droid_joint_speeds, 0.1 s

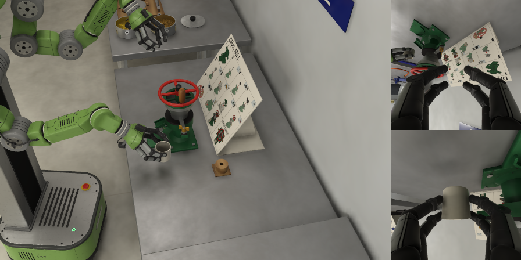R joints -5 -29 51 89 12 -67 -64, 596 -174 100, 81 -2 -59, 3 100 0, 46, tips 19 -30 146, 18 31 146, -18 32 146, -18 -32 147. L joints 16 -18 81 80 80 -132 -68, 552 198 300, 62 -35 -70, 50 87 1, 29, tips 18 22 146, 18 -23 146, -18 -23 146, -18 22 147. Torso joints 674. Base. Camera 761 -1245 1290, -3 70 -71, 100 5 1

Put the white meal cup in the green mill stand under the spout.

[-0.72, -0.26, -0.02, 0.19, -0.81, -0.21, 1.19, 0.75, 0.000, 0.000, 0.000, 0.000, 0.000, 0.000, 0.000, 0.000, 0.000, 0.000, 0.000, 0.000, 0.00, 0.00, 0.00, 0.00, 0.00, 0.00, 0.00, 0.77, 0.000, 0.000, 0.000, 0.000, 0.000, 0.000, 0.000, 0.000, 0.000, 0.000, 0.000, 0.000, 0.000, 0.000, 0.000, 0.00]
